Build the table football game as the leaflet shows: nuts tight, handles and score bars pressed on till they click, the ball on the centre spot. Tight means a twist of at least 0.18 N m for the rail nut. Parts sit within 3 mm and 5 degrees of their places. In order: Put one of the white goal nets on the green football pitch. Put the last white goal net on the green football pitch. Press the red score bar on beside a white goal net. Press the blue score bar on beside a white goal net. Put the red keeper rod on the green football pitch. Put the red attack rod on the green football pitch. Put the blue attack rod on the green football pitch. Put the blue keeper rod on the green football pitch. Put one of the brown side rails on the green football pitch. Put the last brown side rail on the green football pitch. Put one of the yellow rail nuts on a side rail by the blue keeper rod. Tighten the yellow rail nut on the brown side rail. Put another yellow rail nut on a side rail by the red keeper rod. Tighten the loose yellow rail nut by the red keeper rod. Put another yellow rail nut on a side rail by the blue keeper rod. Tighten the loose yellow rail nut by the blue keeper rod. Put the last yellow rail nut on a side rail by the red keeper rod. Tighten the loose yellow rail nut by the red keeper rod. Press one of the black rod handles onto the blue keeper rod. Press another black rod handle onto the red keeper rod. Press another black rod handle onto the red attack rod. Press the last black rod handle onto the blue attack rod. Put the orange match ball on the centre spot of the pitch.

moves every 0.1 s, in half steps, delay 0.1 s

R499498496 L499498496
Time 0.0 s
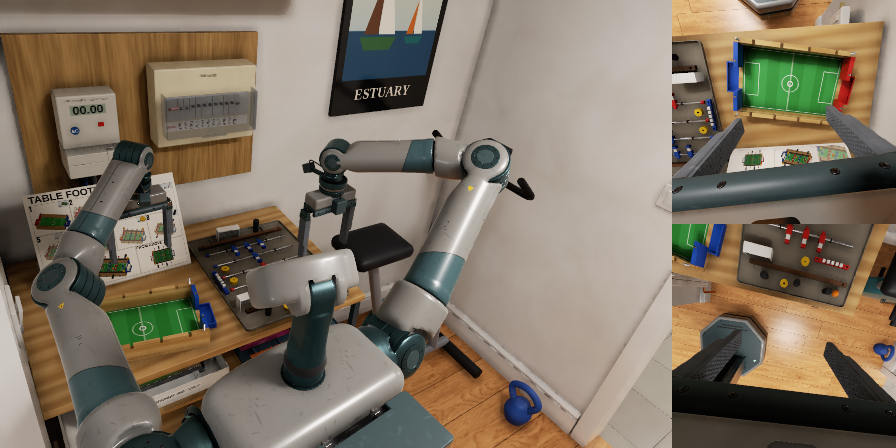C533 R519695523500600500577500563128e598610494 L404706513500600500423500437128e397672435

B501498500
B503492499
B506485498
B509477498
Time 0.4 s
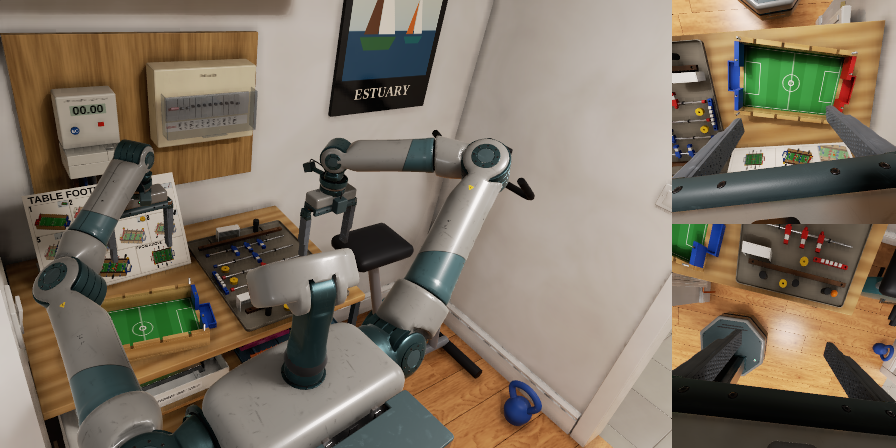C533 R520694524500600500577500563128e599610495 L405706515500600500423500437128e398672436

B512469497
B515462497
B517456496
B519450495
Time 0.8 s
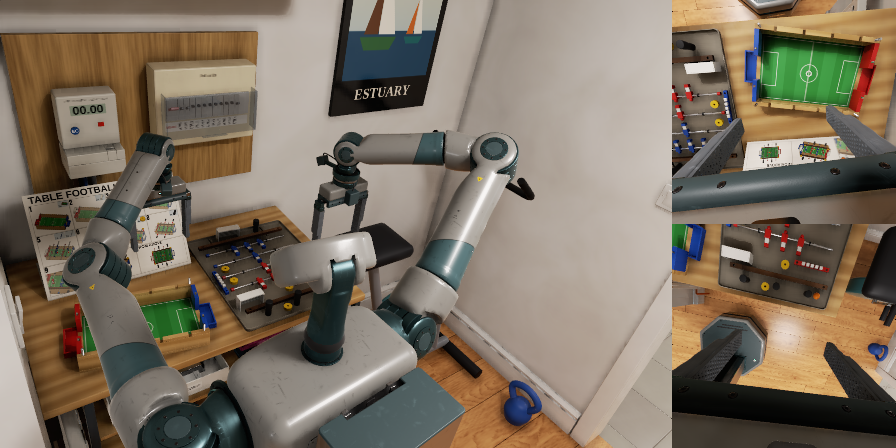C533 R529695538500600500578500563128e606610506 L414706529500600500422500437128e406672449

B521445495
B522441494
B524438494
R502498498 B525436494
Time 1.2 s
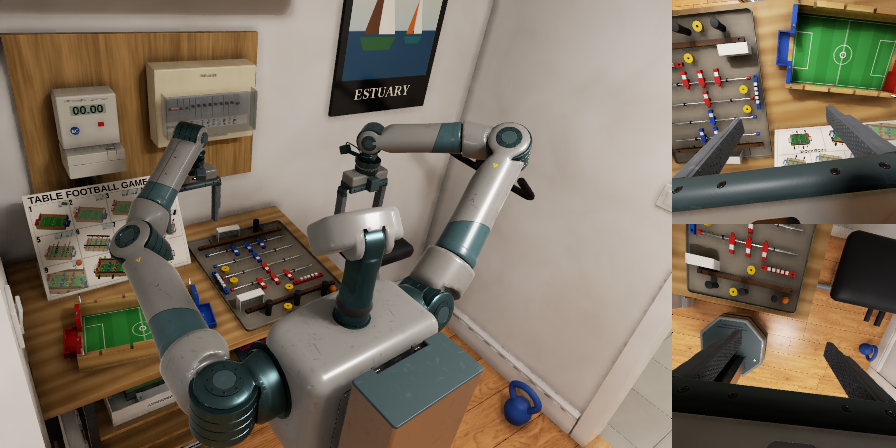C533 R545695560500600500579500561128e621610526 L430706554500600500421500439128e419672473

B525434494
B525434493
B525434493
B525435494
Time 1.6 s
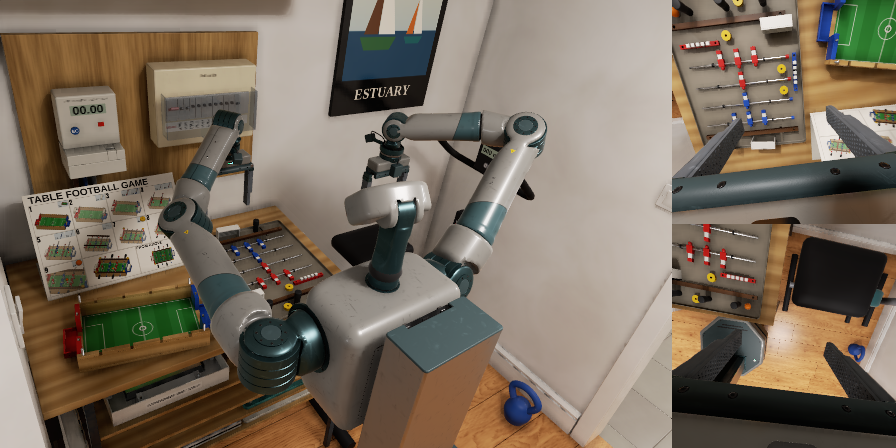C533 R564695586500600500580500560128e639611550 L449706582500600500420500440128e436672501

B524437494
B523441494
B521445495
B520450495
